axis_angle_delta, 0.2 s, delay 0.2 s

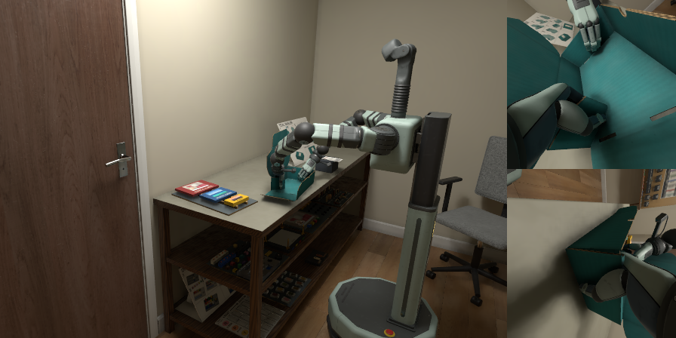R 533 -99 798, 53 -3 -85, -10 99 -10, 7, tips 13 30 104, 17 48 103, 4 52 103, -10 50 101. L 565 101 798, 0 -1 -100, -38 92 -1, 0, tips 17 -26 103, 18 -38 104, 4 -33 103, -9 -32 99. Base. Camera -232 1632 1413, 51 -81 -29, -84 -54 2

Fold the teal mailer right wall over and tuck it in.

right position: -0.3 -0.1 -0.5; rotation: -0.02 -0.61 0.79 1.5; gripper: 0.0; thumb: 0.2 1.9 -0.8; index: 0.0 -0.5 -0.2; middle: 0.0 0.0 0.0; ring: -0.1 0.0 0.0
left position: 0.0 -0.1 0.1; rotation: 0.60 -0.43 0.67 0.2; thumb: -0.1 0.3 0.0; index: 0.0 -0.2 0.1; middle: 0.0 -0.3 0.0; ring: -0.1 -0.4 0.0
